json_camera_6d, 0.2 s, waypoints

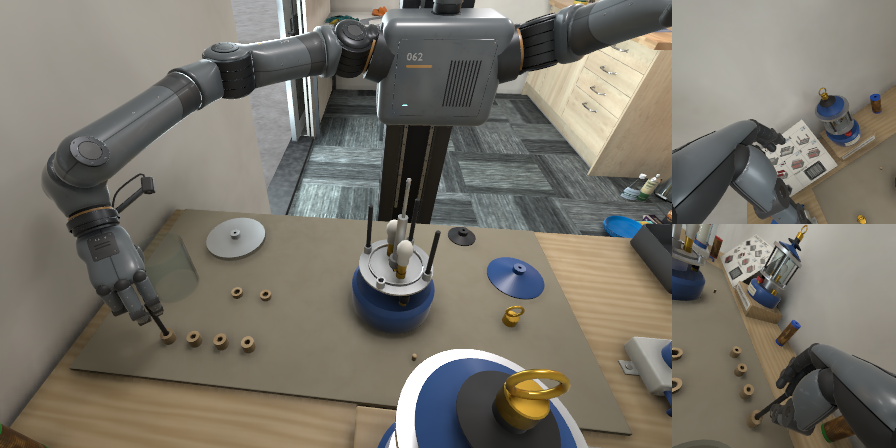R -305 129 537, 9 82 57, 54 44 -71, 22, tips 17 29 123, 25 66 124, 6 67 124, -13 40 66. L 323 -166 274, 2 74 67, 8 -67 74, 96, tips 17 13 122, 29 -106 123, 6 -107 125, -18 -107 121. Base. Camera 562, -2 -75 -66
{"right": {"position": [-0.305, 0.129, 0.537], "rotation": [0.834, -0.374, 0.406, 0.545, 0.439, -0.715], "gripper": 0.022, "thumb": [0.017, 0.029, 0.123], "index": [0.025, 0.066, 0.124], "middle": [0.006, 0.067, 0.124], "ring": [-0.013, 0.040, 0.066]}, "left": {"position": [0.323, -0.166, 0.274], "rotation": [-0.996, -0.042, 0.074, 0.083, -0.666, 0.741], "gripper": 0.096, "thumb": [0.017, 0.013, 0.122], "index": [0.029, -0.106, 0.123], "middle": [0.006, -0.107, 0.125], "ring": [-0.018, -0.107, 0.121]}, "base": [0.000, 0.000, 0.000]}

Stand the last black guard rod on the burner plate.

{"right": {"position": [-0.305, 0.129, 0.537], "rotation": [0.834, -0.373, 0.406, 0.544, 0.439, -0.715], "gripper": 0.020, "thumb": [0.017, 0.029, 0.123], "index": [0.025, 0.065, 0.124], "middle": [0.006, 0.065, 0.124], "ring": [-0.013, 0.040, 0.067]}, "left": {"position": [0.324, -0.167, 0.274], "rotation": [-0.996, -0.042, 0.074, 0.083, -0.666, 0.742], "gripper": 0.096, "thumb": [0.017, 0.013, 0.122], "index": [0.029, -0.106, 0.123], "middle": [0.006, -0.107, 0.125], "ring": [-0.018, -0.107, 0.121]}, "base": [0.000, 0.000, 0.000]}
